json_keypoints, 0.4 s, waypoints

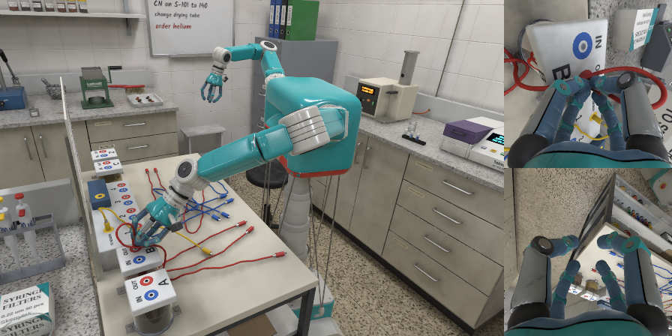R 330 -434 245, 29 0 -96, 0 100 0, 34, tips 0 -24 124, 24 0 123, 0 24 123, -24 0 123. L 621 457 120, 66 17 -73, 34 80 49, 3, tips 0 12 119, 3 0 121, 0 -5 120, -16 0 121. Base. Camera 528 1143 649, -24 -87 -44, -97 24 4
{"right": {"points": [294.9, -434.9, 359.9, 329.9, -461.4, 245.0, 330.2, -407.6, 245.3], "thumb": [0.0, -23.6, 123.7], "index": [23.5, 0.0, 123.3], "middle": [0.0, 23.5, 123.1], "ring": [-23.5, 0.0, 123.3]}, "left": {"points": [541.2, 436.8, 208.0, 624.5, 466.3, 125.9, 616.6, 447.7, 114.5], "thumb": [0.0, 11.6, 119.0], "index": [3.4, 0.0, 120.7], "middle": [0.0, -5.0, 119.5], "ring": [-15.8, 0.0, 121.0]}, "base": [0.0, 0.0, 0.000]}

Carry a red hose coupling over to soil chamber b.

{"right": {"points": [296.1, -434.3, 359.8, 331.0, -460.9, 244.9, 331.2, -407.0, 245.1], "index": [23.8, 0.0, 123.5], "middle": [0.0, 23.7, 123.5], "ring": [-23.8, 0.0, 123.5]}, "left": {"points": [541.5, 436.8, 205.9, 623.4, 464.8, 122.1, 616.5, 448.8, 112.4], "thumb": [0.0, -14.3, 96.1], "index": [-35.6, 0.0, 70.7], "middle": [0.0, 33.0, 73.6], "ring": [25.2, 0.0, 79.0]}}
